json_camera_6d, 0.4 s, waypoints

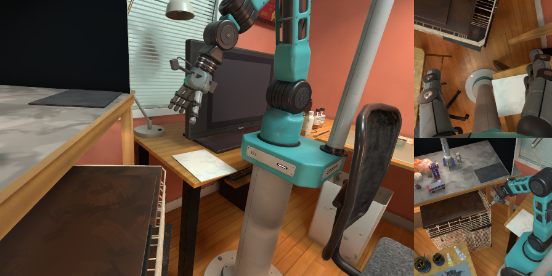R -64 -71 578, -44 88 16, -46 -37 81, 106, tips 0 -64 122, 19 62 123, 0 62 123, -19 62 123. Camera 405, 9 -94 -34
{"arm": {"position": [-0.064, -0.071, 0.578], "rotation": [-0.772, -0.287, -0.566, -0.456, -0.370, 0.809], "gripper": 0.106, "thumb": [0.000, -0.064, 0.122], "index": [0.019, 0.062, 0.123], "middle": [0.000, 0.062, 0.123], "ring": [-0.019, 0.062, 0.123]}}

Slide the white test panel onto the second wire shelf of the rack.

{"arm": {"position": [-0.050, -0.048, 0.728], "rotation": [-0.817, -0.086, -0.571, -0.496, -0.401, 0.770], "gripper": 0.106, "thumb": [0.000, -0.064, 0.122], "index": [0.019, 0.062, 0.123], "middle": [0.000, 0.062, 0.123], "ring": [-0.019, 0.062, 0.123]}}
